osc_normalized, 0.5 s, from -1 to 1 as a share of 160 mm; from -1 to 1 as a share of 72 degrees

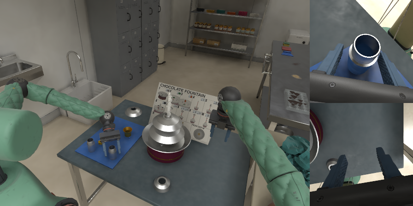R 708 -445 271, 1 0 -100, 1 -100 0, 54. L 558 61 44, -58 -58 -57, -71 71 0, 64. Base. Camera -51 -490 885, 76 37 -54, 46 -89 3

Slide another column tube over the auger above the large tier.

[0.000, 0.000, 0.000, 0.000, 0.000, 0.000, 0.02, -0.001, 0.000, -0.003, -0.002, -0.002, 0.000, 0.42, 0.000, 0.000, 0.000]
